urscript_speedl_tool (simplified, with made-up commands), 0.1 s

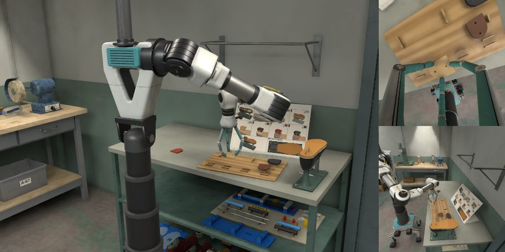R 183 609 1635, 5 99 10, 9 9 -99, 48, tips 0 -31 199, 25 15 199, -27 16 199. Base. Camera 1501, -1 27 96, 100 3 0

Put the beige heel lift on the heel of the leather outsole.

speedl(in_tool([0.078, 0.054, -0.075, 0.45, 0.46, -0.33]), a=5)
rq_move(207)
set_thumb([0.000, 0.000, 0.000])
set_index([0.000, 0.000, 0.000])
set_middle([0.000, 0.000, 0.000])
set_base([0.000, 0.000, 0.00])
